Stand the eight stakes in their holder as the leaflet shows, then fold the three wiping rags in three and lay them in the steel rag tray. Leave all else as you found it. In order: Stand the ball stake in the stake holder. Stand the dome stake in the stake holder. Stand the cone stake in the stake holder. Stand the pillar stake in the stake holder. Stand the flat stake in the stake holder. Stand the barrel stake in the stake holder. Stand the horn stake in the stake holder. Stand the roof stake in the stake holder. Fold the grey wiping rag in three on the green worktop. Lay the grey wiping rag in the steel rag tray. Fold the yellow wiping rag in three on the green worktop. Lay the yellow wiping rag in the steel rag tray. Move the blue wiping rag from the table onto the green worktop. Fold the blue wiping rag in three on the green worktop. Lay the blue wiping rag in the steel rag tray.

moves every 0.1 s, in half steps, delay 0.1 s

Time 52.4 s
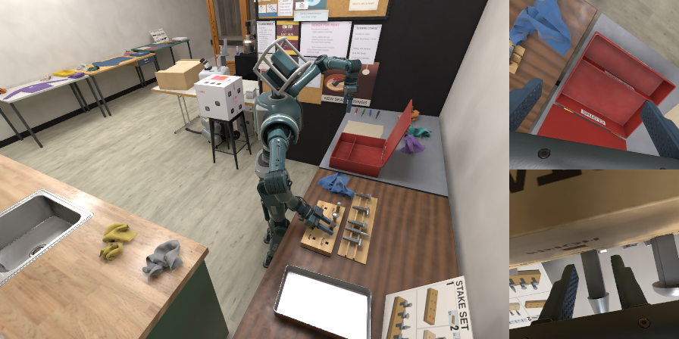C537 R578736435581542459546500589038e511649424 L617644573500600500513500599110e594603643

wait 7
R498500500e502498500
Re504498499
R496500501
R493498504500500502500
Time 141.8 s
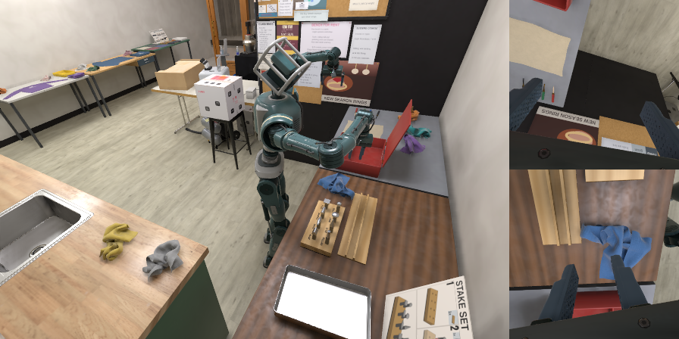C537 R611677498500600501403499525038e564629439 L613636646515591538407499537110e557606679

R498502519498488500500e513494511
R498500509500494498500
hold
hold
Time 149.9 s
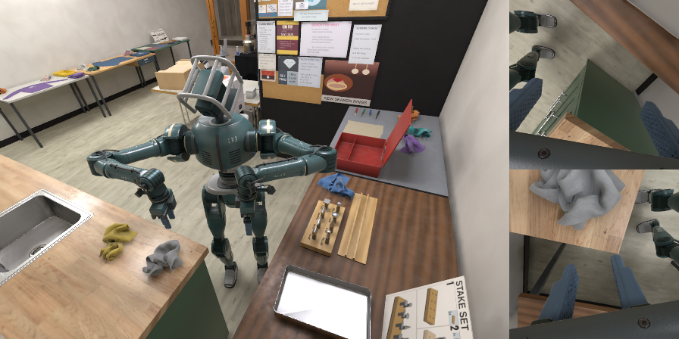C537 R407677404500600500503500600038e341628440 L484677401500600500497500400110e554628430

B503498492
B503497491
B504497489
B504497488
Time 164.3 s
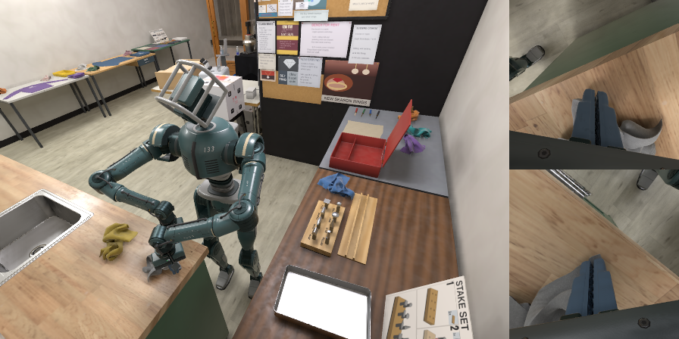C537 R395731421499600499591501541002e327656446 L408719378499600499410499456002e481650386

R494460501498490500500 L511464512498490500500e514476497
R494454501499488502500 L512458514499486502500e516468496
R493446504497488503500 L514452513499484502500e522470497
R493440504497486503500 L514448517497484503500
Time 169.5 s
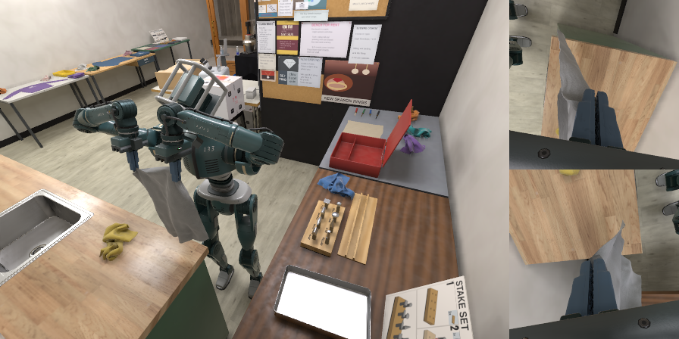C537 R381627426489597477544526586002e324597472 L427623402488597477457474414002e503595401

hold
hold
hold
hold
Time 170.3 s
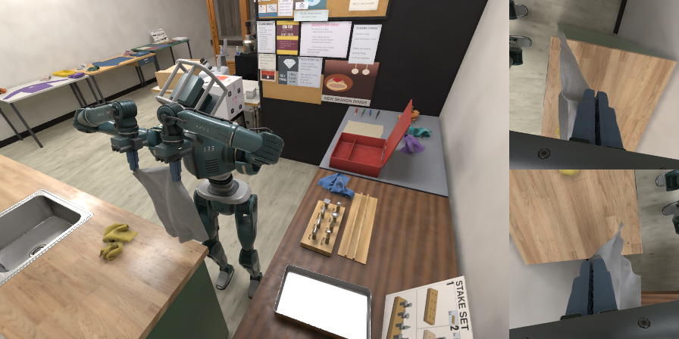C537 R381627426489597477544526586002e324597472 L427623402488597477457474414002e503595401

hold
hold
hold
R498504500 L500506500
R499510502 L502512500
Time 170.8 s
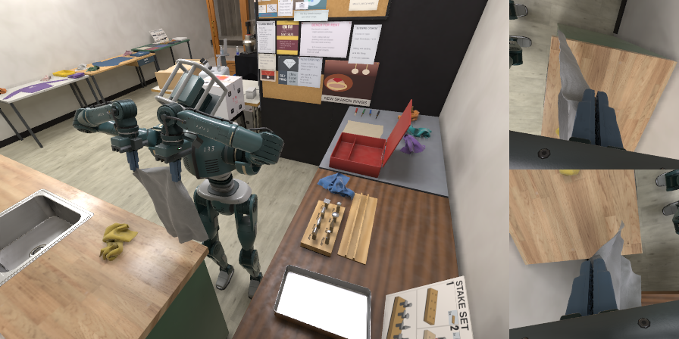C537 R381627426489597477544526586002e323597472 L427623402488597477456474414002e503595401

R499518502 L502520500
R497522505 L504526501
R495528505 L504530501
R495534505 L504536501
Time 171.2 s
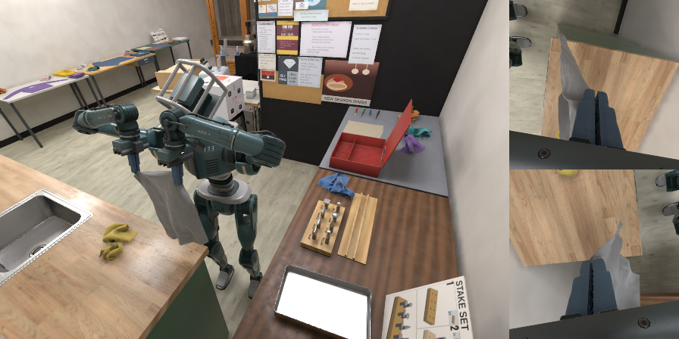C537 R380632427489597477544526586002e322599472 L428629402488597477457474414002e505598400

R494536501 L504540501
R493534496 L504542499
R489532488 L500540492
R487532481 L496536484
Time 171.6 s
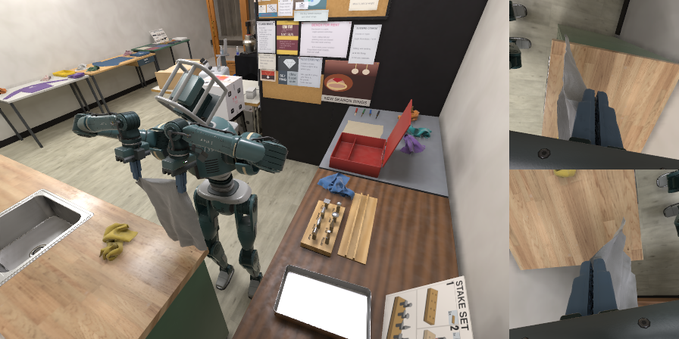C537 R379639426489597477544526586002e320602472 L428637402488597477457474414002e506601398

R484530475 L490534478e499512494
R483528473 L487530472
R485528473e497510495 L485528471
R485528473 L485530471
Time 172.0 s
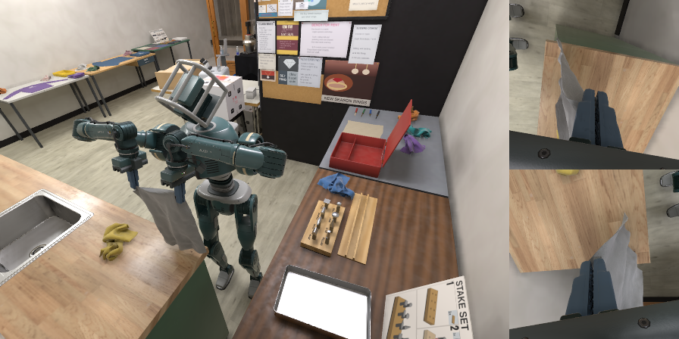C537 R376645420489597477544525586002e318606471 L426644397488597477457474414002e505604396

R485526473499500502500 L484530469
R485526473 L484530469498500500500
R485528471 L485528471
R485528471498500500500 L484528469
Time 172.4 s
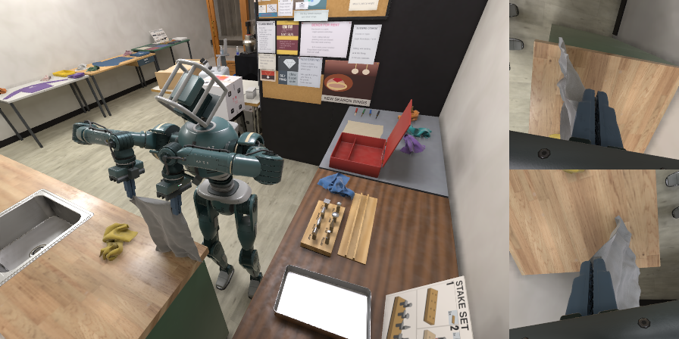C537 R373652413488596477544526586002e317610468 L422652389488597477456474414002e503609393

R485528473 L484528469499500502500
R483526473498500500500 L484528469
R485526473 L485528471497500503500
R486524475499500502500 L485526473
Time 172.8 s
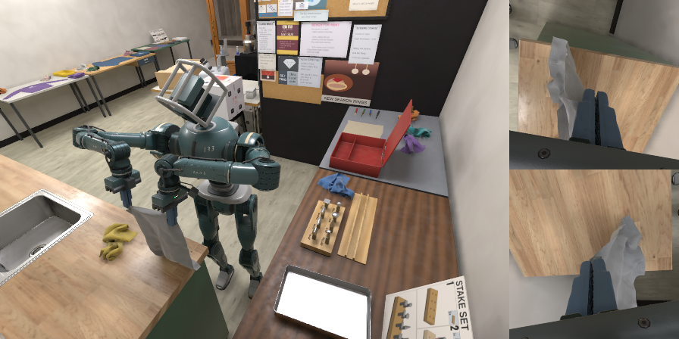C537 R370657408488596475544527586002e316613467 L419657383487596476457473414002e501612391

R488522478499500502500 L486524475
R489518480 L488520478
R490516484498500500500 L492516483498500500500
R493512487 L493512487
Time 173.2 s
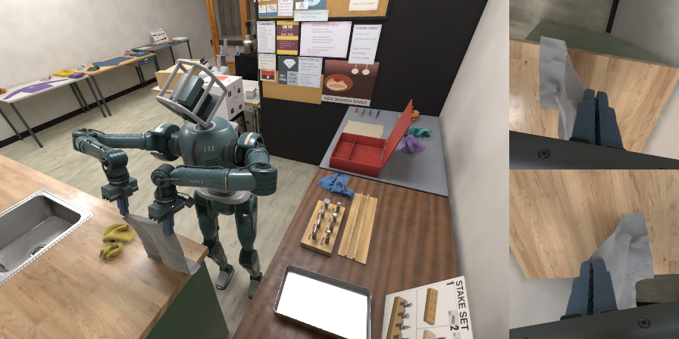C537 R367662403487596475543528585002e316616465 L416663378487596475457472414002e499615390

R496508491 L496508491
R497506495 L496506493
R497504497
hold
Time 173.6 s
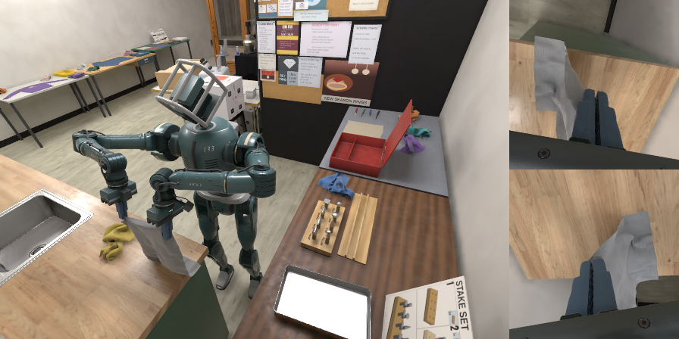C537 R366664401487596474543529585002e316617465 L415665376487596474457471415002e498617389

hold
hold
hold
hold
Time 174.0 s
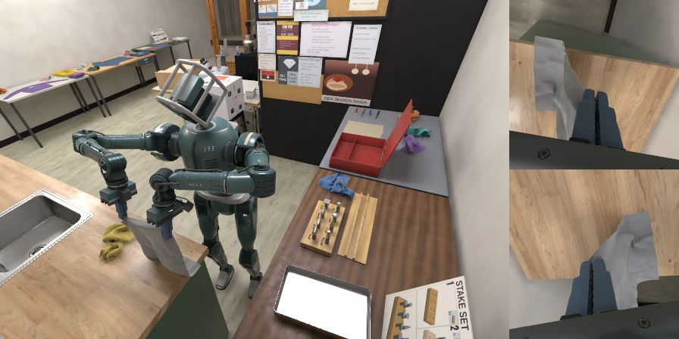C537 R366664401487596474543529585002e316617465 L415665376487596474457471415002e498617389

hold
R496508493499500502500 L496508493499500502500e500498502
R492516483497500503500e501500498 L492516483497500503500
R485526473496500501500 L487524470495500503500
R481532464494500501500 L481532464495500503500
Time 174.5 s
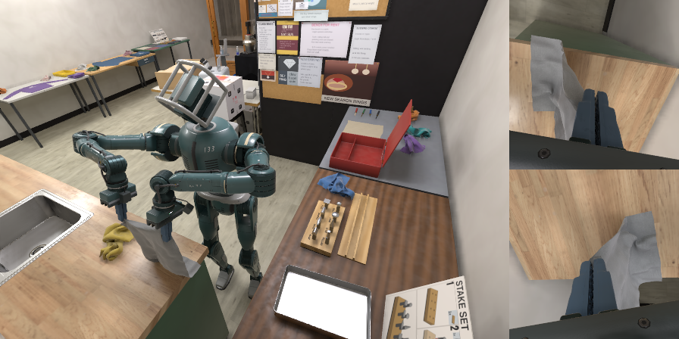C537 R365666399486595473543530585002e316617464 L415666374486595473457470415002e497617389

R477540458493500504500 L477540456495500503500
R475544455493500506500 L474542453493500504500
R475546455493500504500 L474542453491500504500
R474544453491500504500 L476544452491500504500
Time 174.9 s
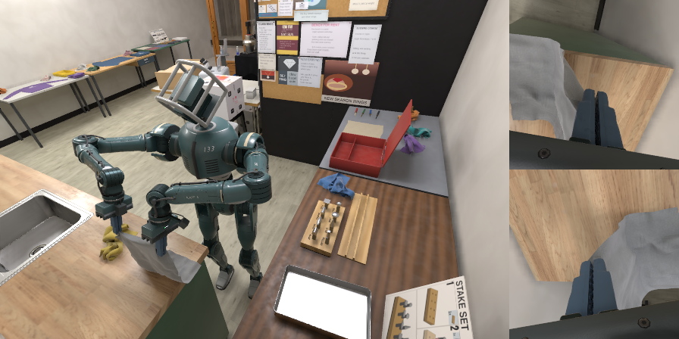C537 R360676389483593468542536583002e316623461 L409676364484593468458464417002e492623387

R474544453491500504500 L474544453491500506500
R475546455491500504500e504520485 L474544453491500506500
R475548455491500506500e506516484 L476546454491500506500
R475546455491500506500 L477546456489500507500e479524497
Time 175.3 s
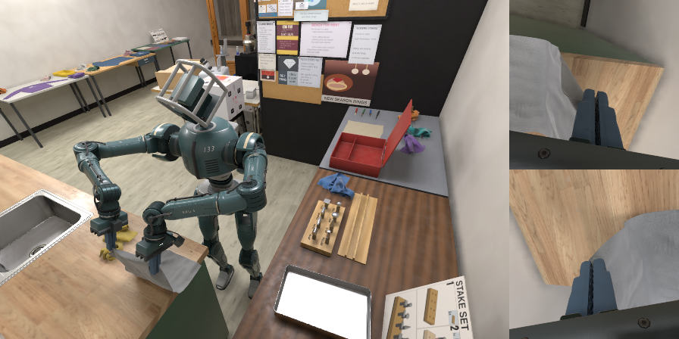C537 R355686378481590462541543581002e317628457 L404686353481591462459458419002e488630385

R477546456491500504500 L476544454489500507500e475522498
R477544458489500505500 L477542456491500504500
R479540464491500504500 L481538464491500504500
R482530469493500504500 L485530471493500504500
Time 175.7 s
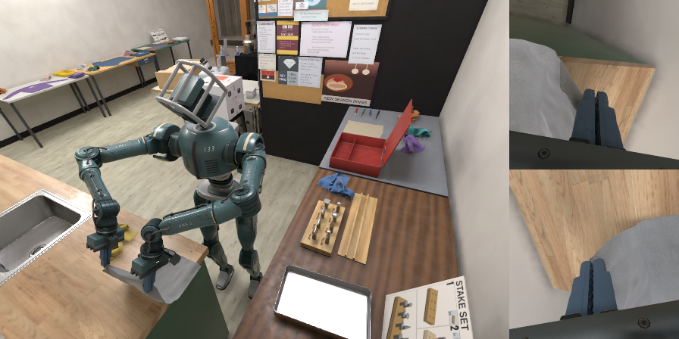C537 R350696369478587456539550578002e319633453 L399696343478587456461451422002e483635385

R488522478495500503500 L488522478495500503500
R493514487 L492514485497500503500
R497506495
L500500498
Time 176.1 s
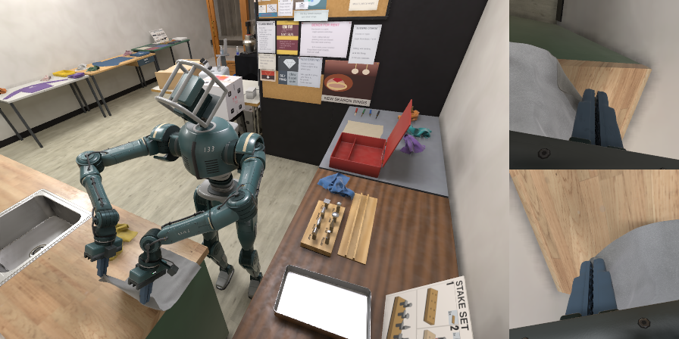C537 R348700364476585453538553576002e320635452 L397700339476585453462447424002e481638385

R500500500
hold
hold
R500506502502500500500 L502506501502500500500
R501512504505500497500 L503512503505500497500
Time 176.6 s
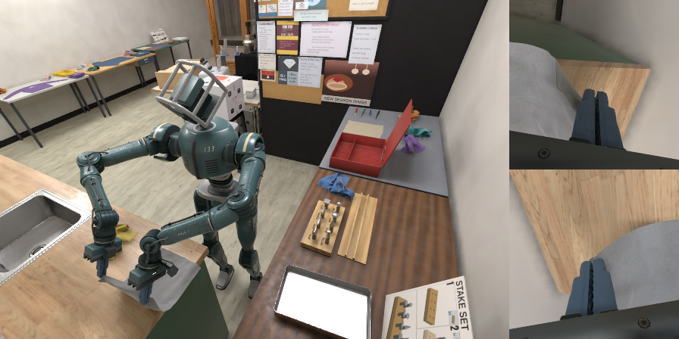C537 R348700364476585453538553576002e320635452 L397700339476585453462447424002e481638385

R501522506511500493500 L503522505511500493500
R504528507517500492500 L504528507515500492500
R504532509518500491500 L504532509518500491500
R505532511518500491500 L504532509518500491500
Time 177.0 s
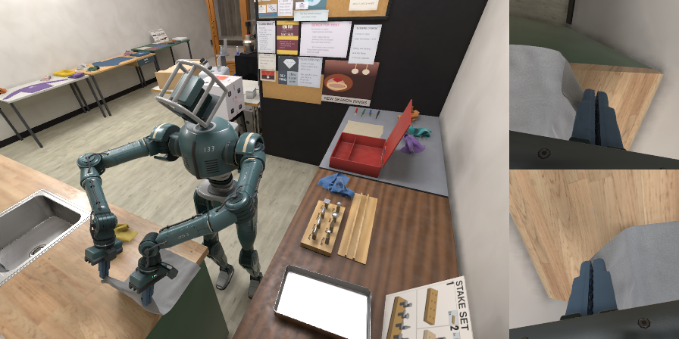C537 R348705365480590460540545580002e321637450 L397705341480589460460455420002e479640385

R507532513518500489500 L507530511518500489500
R508530517518502489500 L508528515518500489500
R509526520520500491500 L511526518518500489500
R512522522520500491500 L513524521520500489500
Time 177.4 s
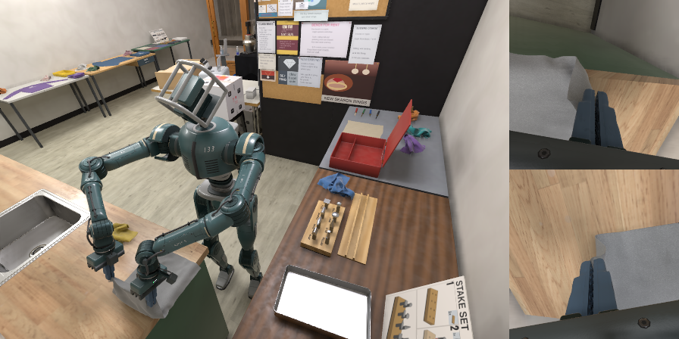C537 R350712368487596473544530585002e323640448 L399712343487596474457470415002e474644386

R512522522518500489500 L513522521520500489500
R512522522518500489500e506504492 L512520522518500491500
R512518522517500492500e508502490 L509518520517500492500
R508514517515500492500 L510514516513500493500e486502503
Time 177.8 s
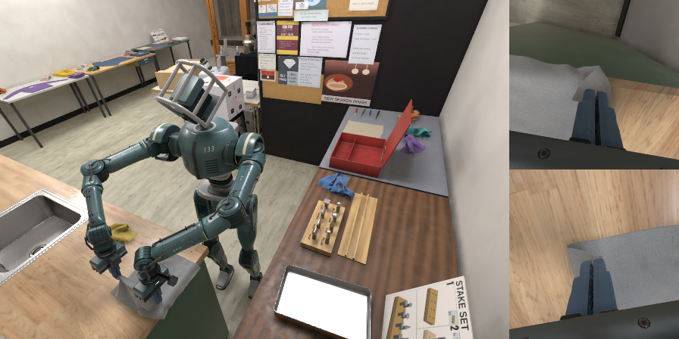C537 R352717373494599488545513588002e324642446 L401717348494599488455487412002e471648387

R505510513511500495500 L507510513509500494500
R504508509506500499500 L504508509507500496500
R501506506504500499500
hold
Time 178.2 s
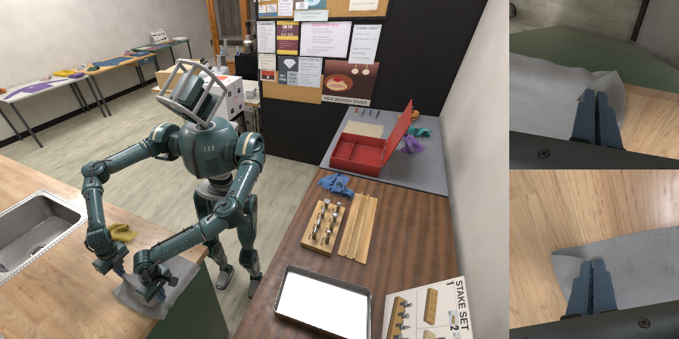C537 R354719376498600496545504589002e325643445 L403720351498600496455496411002e469649388

hold
hold
hold
hold
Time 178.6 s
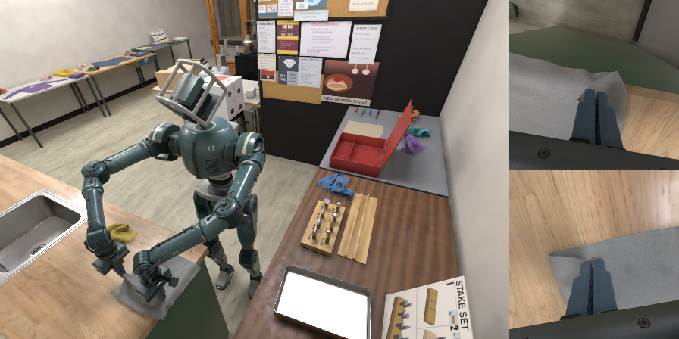C537 R354720377498600497545503589002e325643445 L403720351498600497455496411002e469649388

hold
R500506502497500503500 L505506503496500501500
R503514503491500504500 L508512508493500504500
R504520509487500507500 L512520516489500507500
R505522511485500508500 L515524519485500508500
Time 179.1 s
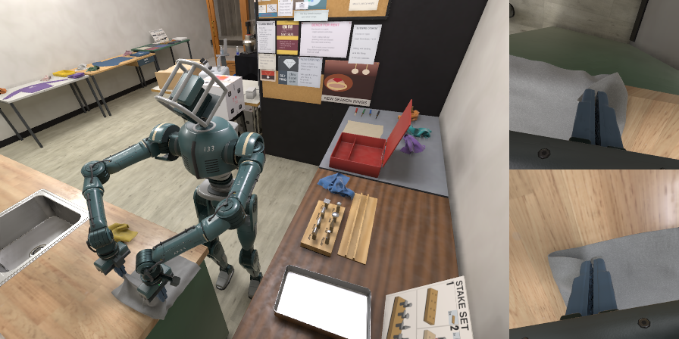C537 R354721377497600494545507589002e325643446 L404721352497600494455493411002e472649387

R505524511483500508500 L515526519485500508500
R502526510484500510500 L515524519486500510500
R502526510486500510500 L515524519486500510500
R505524511485500508500 L514522517485500508500
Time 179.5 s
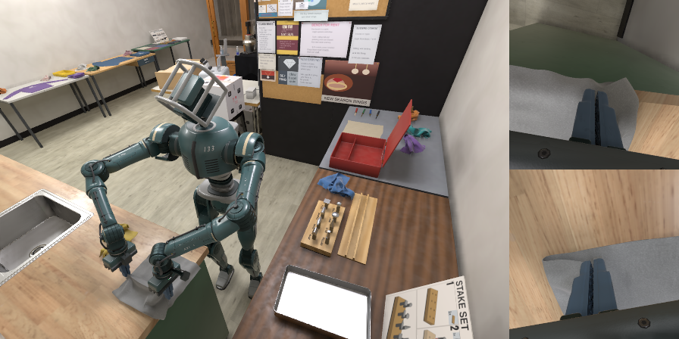C537 R355727379490597480544522587002e322645449 L407727357490598480456478413002e483650385

R502518510489502507500 L514518513489500505500
R499512506493502504500 L510512508493500504500
R499506502497500503500 L505506503
L504502499498498500500
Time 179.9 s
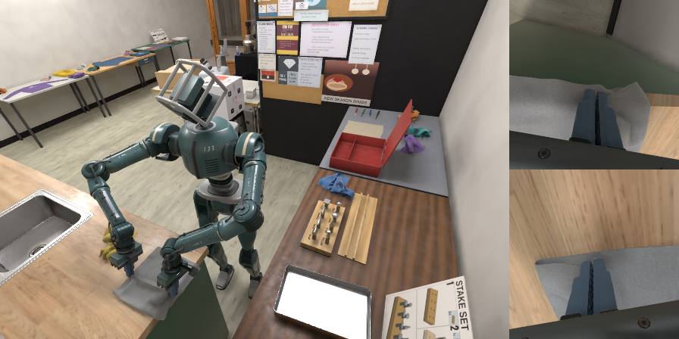C537 R357730381487595472543530585002e321646450 L408730360486595473457470415002e486651385

R496502501
L503500497500500500500
hold
hold
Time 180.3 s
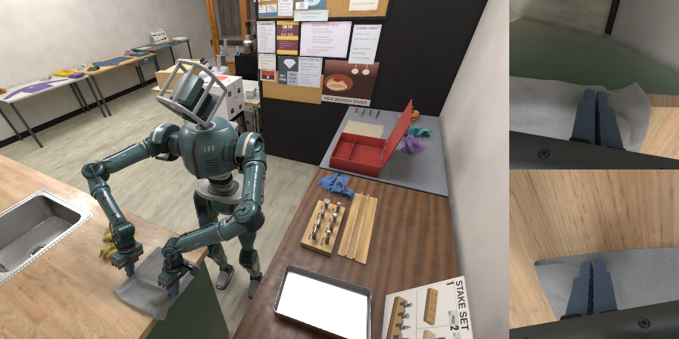C537 R357730381487595472543531585002e321646450 L409730360486595473457469415002e486651385

R496500501500500502528 L501500498500500500528
hold
hold
hold
